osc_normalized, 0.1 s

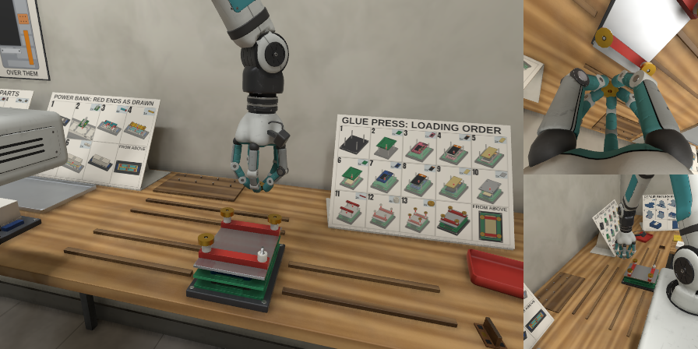R 377 -354 142, 1 0 -100, 36 93 0, 20, tips 0 -19 145, 16 -6 145, 9 14 144, -10 15 145, -18 -6 145. Base. Camera -199 -474 361, 93 19 -32, 21 -98 4

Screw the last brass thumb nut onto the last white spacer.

[-0.157, -0.042, 0.003, 0.002, 0.005, 0.159, 0.94, 0.000, 0.000, 0.000, 0.007, 0.006, 0.001, 0.000, 0.000, 0.000, -0.010, -0.008, 0.000, 0.000, 0.000, 0.000, 0.000, 0.000, 0.000]
